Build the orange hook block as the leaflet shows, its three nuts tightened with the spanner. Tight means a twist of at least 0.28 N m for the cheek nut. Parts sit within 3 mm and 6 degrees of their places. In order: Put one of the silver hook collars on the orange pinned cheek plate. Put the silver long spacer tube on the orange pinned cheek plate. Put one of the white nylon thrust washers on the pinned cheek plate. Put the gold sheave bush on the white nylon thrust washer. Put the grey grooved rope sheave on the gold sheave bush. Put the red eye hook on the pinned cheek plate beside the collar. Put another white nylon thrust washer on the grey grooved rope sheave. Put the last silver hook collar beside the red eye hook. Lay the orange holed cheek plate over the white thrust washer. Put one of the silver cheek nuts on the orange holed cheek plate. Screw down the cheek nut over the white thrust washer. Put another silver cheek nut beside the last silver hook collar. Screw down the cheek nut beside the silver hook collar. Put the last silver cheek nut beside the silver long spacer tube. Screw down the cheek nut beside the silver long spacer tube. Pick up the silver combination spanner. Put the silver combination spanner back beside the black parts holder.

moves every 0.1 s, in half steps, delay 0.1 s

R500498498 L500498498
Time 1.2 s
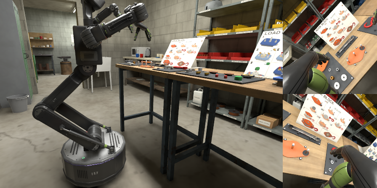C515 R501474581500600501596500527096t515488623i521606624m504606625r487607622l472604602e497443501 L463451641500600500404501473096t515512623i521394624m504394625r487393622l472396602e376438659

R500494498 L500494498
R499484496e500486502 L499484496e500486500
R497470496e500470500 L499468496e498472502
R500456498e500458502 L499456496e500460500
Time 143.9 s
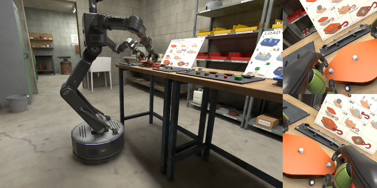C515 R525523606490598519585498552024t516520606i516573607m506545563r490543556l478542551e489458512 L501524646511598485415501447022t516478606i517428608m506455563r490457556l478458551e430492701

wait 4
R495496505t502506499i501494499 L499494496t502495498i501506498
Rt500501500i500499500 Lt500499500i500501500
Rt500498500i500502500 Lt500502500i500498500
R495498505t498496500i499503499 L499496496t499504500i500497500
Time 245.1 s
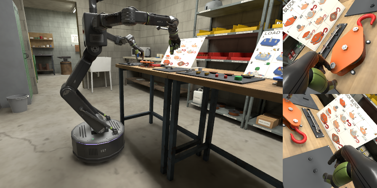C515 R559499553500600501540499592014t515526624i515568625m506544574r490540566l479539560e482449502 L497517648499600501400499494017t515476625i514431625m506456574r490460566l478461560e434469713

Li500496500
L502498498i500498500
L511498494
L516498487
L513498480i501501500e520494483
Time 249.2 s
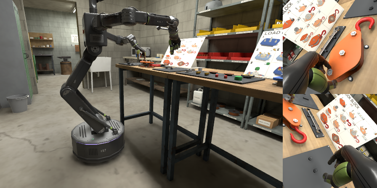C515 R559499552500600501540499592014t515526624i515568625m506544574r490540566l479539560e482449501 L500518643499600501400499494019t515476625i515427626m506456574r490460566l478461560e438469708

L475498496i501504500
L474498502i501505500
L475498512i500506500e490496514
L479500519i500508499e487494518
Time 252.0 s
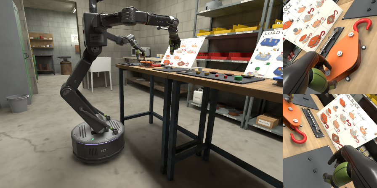C515 R559499552500600501540499592014t515526624i515568625m506544574r490540566l479539560e482449501 L499518641499600501400499494018t515476625i516429626m506456574r490460566l478461560e439470708

L475498508i500503499
L478500517i500504499
L485500524e487492518
L494498529i499501500
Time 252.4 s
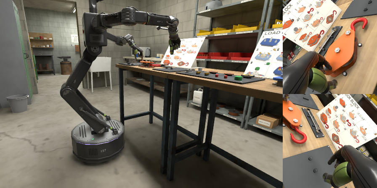C515 R559498552500600501540499592014t515526624i515568625m506544574r490540566l479539560e482449501 L494518641499600501400499495017t515476625i516432625m506456574r490460566l478461560e437470709

L504498530i498498500
L516498524
L522498515i498495501
L522498501i499494502
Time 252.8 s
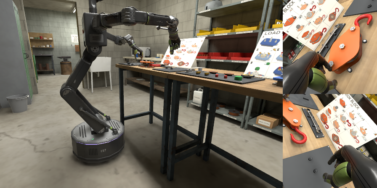C515 R559498553500600501540499592014t515526624i515568625m506544574r490540566l479539560e482449502 L495518647499600501400499494015t515476625i515436624m506456574r490460566l478461560e434469713

L523498491i499492502
L517498481i499493501
L511498478i499495500
L500498474i500498500
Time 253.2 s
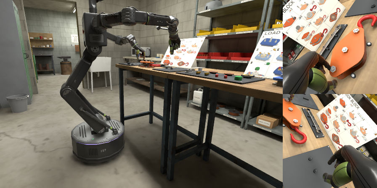C515 R559498553500600501540499592014t515526624i515568625m506544574r490540566l479539560e482449502 L499518646499600501400499494018t515476625i514429626m506456574r490460566l478461560e436469711

L491498477
L481498483i501501500
L476498491i501503500
L474498500
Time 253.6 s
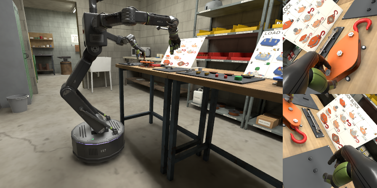C515 R559499552500600501540499592014t515526624i515568625m506544574r490540566l479539560e482449501 L499518641499600501400499494020t515476625i514426626m506456574r490460566l478461560e439469708

L475498508i500505499
L478500517i500505499
L485500524i499506499e487494518
L494498531e487492518
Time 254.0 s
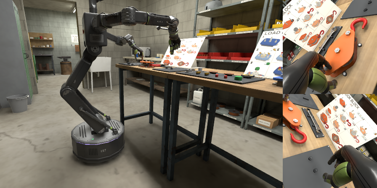C515 R559499552500600501540499592014t515526624i515568625m506544574r490540566l479539560e482449501 L494518641499600500400499495018t515476625i516430625m506456574r490460566l478461560e437470709

L504498530e490492514
L513498522i499497500
L520498513i499497500
L523498503i499494501
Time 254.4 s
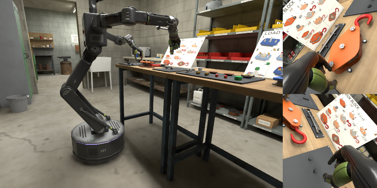C515 R559498553500600501540499592014t515526624i515568625m506544574r490540566l479539560e482449502 L494518647499600501400499494015t515476625i515436624m506456574r490460566l478461560e434469713

L523498493i499492502
L517498481i499492502
L513498476i499494501
L512498482
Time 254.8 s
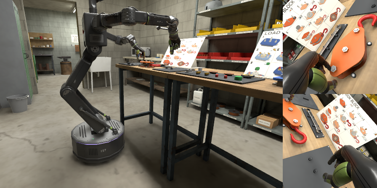C515 R559498553500600501540499592014t515526624i515568625m506544574r490540566l479539560e482449502 L499518647499600501400499494018t515476625i514430626m506456574r490460566l478461560e436468711

L513498492
hold
L502498502i501500500
hold
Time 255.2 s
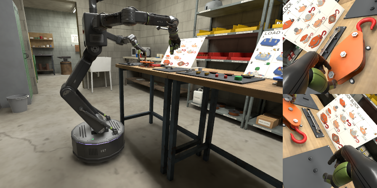C515 R559498552500600501540499592014t515526624i515568625m506544574r490540566l479539560e482449501 L502518644499600501400499494019t515476625i514428626m506456574r490460566l478461560e439469708

Li501501499
Lt500494500i500506500
Li500506500
hold
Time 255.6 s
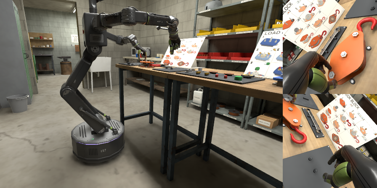C515 R559498553500600501540499592014t515526624i515568625m506544574r490540566l479539560e482449501 L502518644499600501400499494017t515475625i515430625m506456574r490460566l478461560e439469708

Lt499495500i500507500
Li500506500
Lt500501500i501507500
Lt501496499i501504499
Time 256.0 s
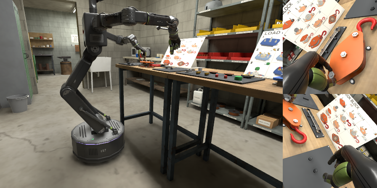C515 R559498553500600501540499592014t515526624i515568625m506544574r490540566l479539560e482449501 L502518644499600501400499494008t515470625i515437626m506456574r490460566l478461560e439469708

Lt501492497i501508497m500500499r500500499l501500499
Lt501486496i502511496m500500497r500500497l501500497
Lt501486496i502512496
Lm500500497r500500497
Lm500500497r500500497l501500497
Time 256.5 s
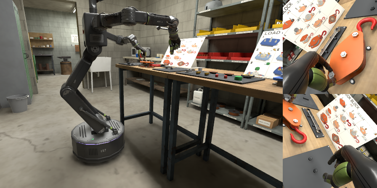C515 R559498553500600501540499592014t515526624i515568625m506544574r490540566l479539560e482449501 L502518644499600501400499494007t515469624i516439626m506456572r490460563l479461557e439469708

Lm500500497
Lm500500497r500500497
Lm500500497r500500497l500500498
hold
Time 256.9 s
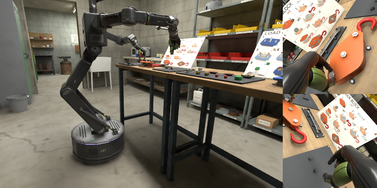C515 R559498553500600501540499592014t515526624i515568625m506544574r490540566l479539560e482449501 L502518644499600501400499494007t515469624i516439626m507456568r491460560l480461555e438469708

Lm500500497r499499498l500499498
hold
Lm500500497
Lm500499498r500499499l500499499
hold
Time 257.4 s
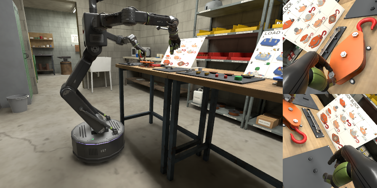C515 R559498553500600501540499592014t515526624i515568625m506544574r490540566l479539560e482449501 L502518644499600501400499494007t515469624i516439626m507456564r490460557l479460552e438469708

hold
Lr500498499l500499499
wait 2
Lt501494498i501506498m500500501r500501502l500501501
Lt500504500i500496500m500500502l500501502
Lt500505500i500495500m500500503r500502503l501501503
Lm500500503r500501503
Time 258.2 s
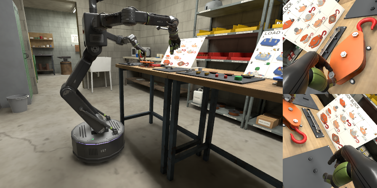C515 R559498553500600501540499592014t515526624i515568625m506544574r490540566l479539560e482449501 L502518644499600501400499494010t515471624i516437626m507455564r490459558l478459552e439469708

Lt501502500i499498500l501500502
Lm500500502r500500502
Lt501499500i499502500l500500501
Lt501494499i500506499m500500502r500500501l500500501
Lt501487498i501513498r500500501
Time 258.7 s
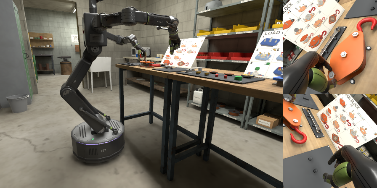C515 R559498553500600501540499592014t515526624i515568625m506544574r490540566l479539560e482449501 L502518644499600501400499494013t516473624i515434626m507455568r490459561l479459555e439469708

Lt501484497i502516497
Lt497486497i502514496l500500501
Li503514496m500500501r500500501
hold
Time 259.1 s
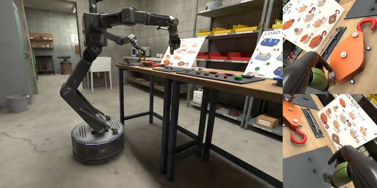C515 R559498553500600501540499592014t515526624i515568625m506544574r490540566l479539560e482449501 L502517644499600501400499494007t516468624i515439626m507455569r490459562l478460556e439469708

Lt497486496i504514495
Lt497485496i504514495
Lt498484496i504515495
Lt499483497
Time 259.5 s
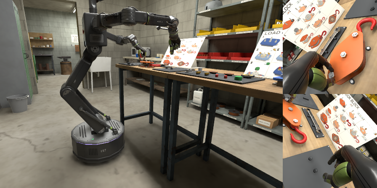C515 R559498553500600501540499592014t515526624i515568625m506544574r490540566l479539560e482449501 L502518644499600501400499494005t511468624i521441626m507455570r490459562l478460556e439469708

Li500514496
Lt502484497
Lt496498500i504500501
Lt494500499i506497500
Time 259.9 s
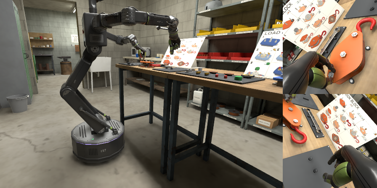C515 R559498553500600501540499592014t515526624i515568625m506544574r490540566l479539560e482449502 L502518644499600501400499494000t506465625i525445625m507455570r490459562l478460556e439469708

Lt494501499i505495500
Lt499503499i500493500
Lt507506500i493492500
Lt513507500i488493500
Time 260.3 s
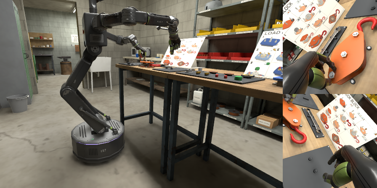C515 R559499553500600501540499592014t515526624i515568625m506544574r490540566l479539560e482449502 L503518644499600501400499494005t502467624i529440625m507455570r490459562l478460556e438469708

Lt514505500i488495500
Lt509499500i492502500
Lt504491499i497509499
Lt501485497i501515497
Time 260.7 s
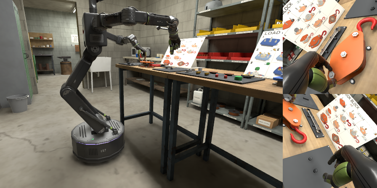C515 R559498553500600501540499592014t515526624i515568625m506544574r490540566l479539560e482449501 L502518644499600501400499494011t516471624i516435626m507455570r490459562l478460556e438469708

Lt498486496i503515496
hold
hold
Lt498487497
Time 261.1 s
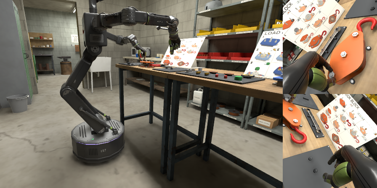C515 R559498553500600501540499592014t515526624i515568625m506544574r490540566l479539560e482449501 L502518644499600501400499494006t515468624i517439626m507455570r490459562l478460556e439469708

Li502514496
Lt498486496
Lt498486496i503514495
Lt498485496
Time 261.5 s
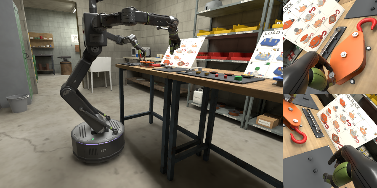C515 R559498553500600501540499592014t515526624i515568625m506544574r490540566l479539560e482449501 L502518644499600501400499494006t514468625i518439626m507455570r490459562l478460556e439469708

hold
Lt496499500i502500500
Lt495502500i502497500
Lt495503500i503495500
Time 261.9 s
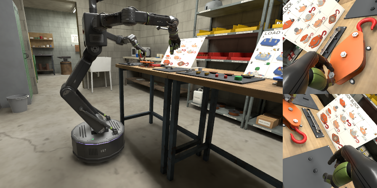C515 R559498553500600501540499592014t515526624i515568625m506544574r490540566l479539560e482449502 L502518644499600501400499494006t511469625i521440626m507455570r490459562l478460556e439469708

Lt499503500i501496500
Lt503503500i498496500
Lt507503500i494498500
Lt508502500i493499500
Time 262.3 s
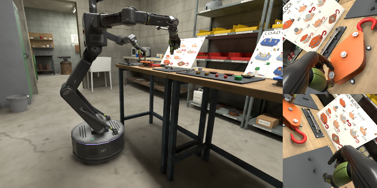C515 R559498553500600501540499592014t515526624i515568625m506544574r490540566l479539560e482449502 L502518644499600501400499494012t510472625i522435626m507455570r490459562l478460556e439469708

Lt506499499i495501499
Lt503493499i498507499
Lt501487497i501513497
Lt501485497i502516497
